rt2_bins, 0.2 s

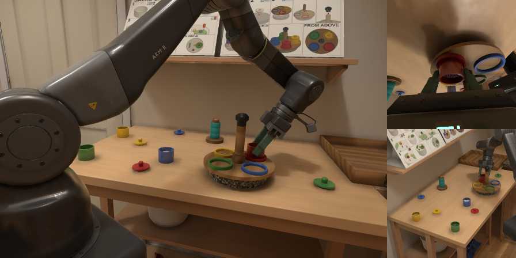R 613 -115 938, -26 46 -85, -87 -50 0, 54. Base. Camera -36 -376 1168, 76 60 -25, 62 -78 3

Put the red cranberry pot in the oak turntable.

0 128 128 128 128 128 128 97 128 128 128
